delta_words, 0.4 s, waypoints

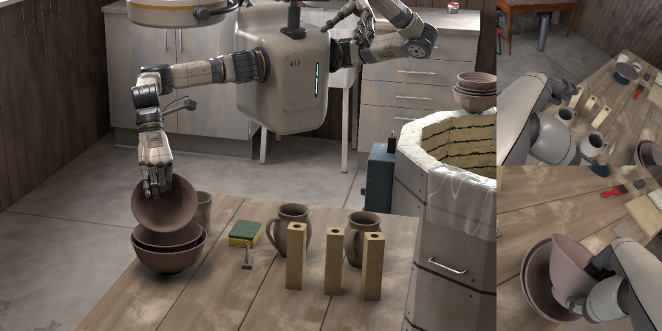R -186 732 1702, 7 100 6, 22 4 -97, 0, tips 14 35 125, 18 49 118, 5 49 115, -12 77 122, -33 114 95. L 236 415 1959, -64 58 -50, -63 -2 78, 96, tips 15 12 123, 21 -106 124, 4 -106 125, -13 -107 122, -28 -104 102. Camera 1750, 0 37 93, 100 -1 0

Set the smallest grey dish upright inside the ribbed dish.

R down 16 away 1 tipnear 4 ccw 2 tipright 3t498517494i502492495m500494496r500500500l500499500 L right 0
